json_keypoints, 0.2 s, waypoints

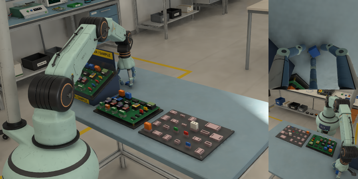R 591 284 7, 0 -1 -100, 57 -82 0, 48, tips 0 -32 147, 27 16 147, -27 16 146. Base. Camera -528 -937 740, 62 66 -43, 69 -72 -9
{"arm": {"points": [590.7, 284.8, 126.9, 571.2, 312.2, 6.8, 609.8, 256.2, 7.0], "thumb": [0.0, -32.3, 146.8], "index": [27.4, 16.2, 146.6], "middle": [-27.4, 16.0, 146.4]}, "base": [0.0, 0.0, 0.000]}

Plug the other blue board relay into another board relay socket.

{"arm": {"points": [590.7, 284.8, 122.9, 574.1, 308.0, 2.8, 606.9, 260.4, 3.0], "thumb": [0.0, -27.3, 146.8], "index": [23.3, 13.2, 146.5], "middle": [-23.4, 14.0, 146.4]}, "base": [0.1, 0.2, 0.000]}
